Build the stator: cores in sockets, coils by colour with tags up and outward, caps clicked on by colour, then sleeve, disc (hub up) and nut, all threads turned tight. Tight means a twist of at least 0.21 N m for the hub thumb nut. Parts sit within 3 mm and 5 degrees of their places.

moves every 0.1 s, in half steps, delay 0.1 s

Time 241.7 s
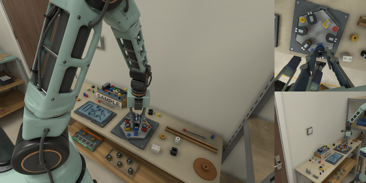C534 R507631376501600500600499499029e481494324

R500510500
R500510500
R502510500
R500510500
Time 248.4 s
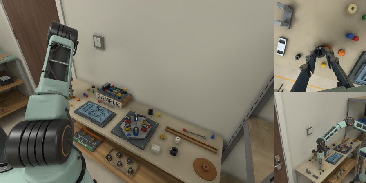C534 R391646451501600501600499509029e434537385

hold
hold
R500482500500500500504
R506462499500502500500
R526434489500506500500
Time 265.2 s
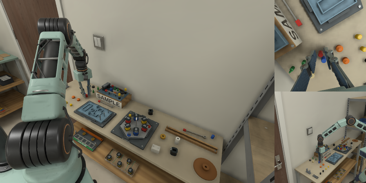C534 R420648456500600501429500430027e432532382

R500500500500498500473
hold
hold
hold
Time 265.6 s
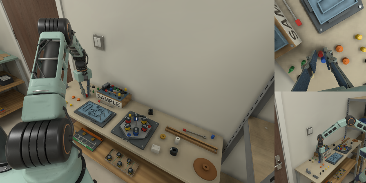C534 R420648456500600501429500429023e432532382

hold
hold
hold
hold
R502482498
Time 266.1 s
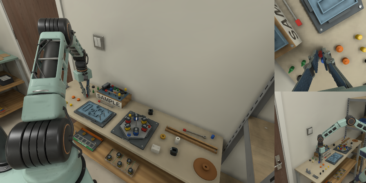C534 R420648456500600501429500429014e432532382

R506460497
R524432485500496500500
R546418470498490500500
R577430450498484500500
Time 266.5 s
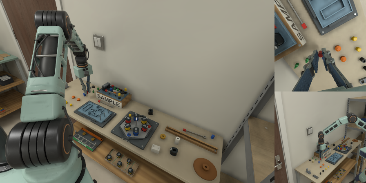C534 R424638454500600501431501428014e434526379

R599454436498480500500
R610478430498476500500
R615492424498474500500
R615500426498476500500
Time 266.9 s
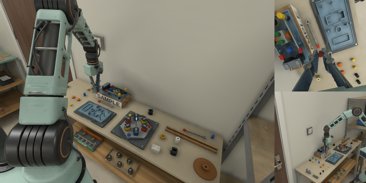C534 R446629440500600501444501417014e445511368

R615500426498476500500
R615500426498476500500
R615500424498476500500
R615500426498474500500
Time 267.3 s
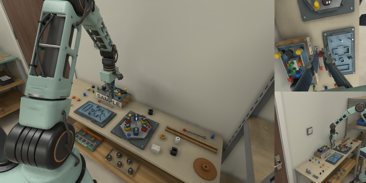C534 R471629424500600501460501408014e457504358

R614500428500474500500
R615500426500476500500e554488459
R615500426498476498500e554492461
R614500428498474498500e549496464
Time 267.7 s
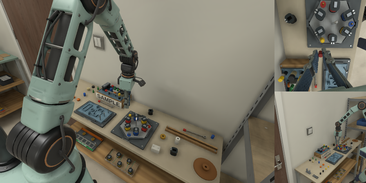C534 R497629407500600501478501403014e469500349

R613504426500476500500
R604516433500478500500
R588530445498480500500
R557534465498486498500
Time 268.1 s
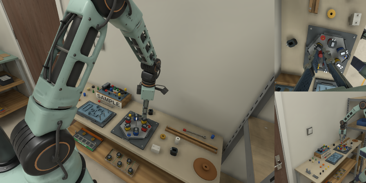C534 R520631392500600501495501400014e480500342

R531530480
R511516491500498498500
hold
hold
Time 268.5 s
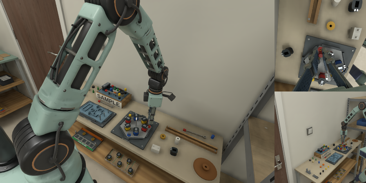C534 R527636388500600501500501400014e486503342

hold
R500502500
R500504500
R500506500
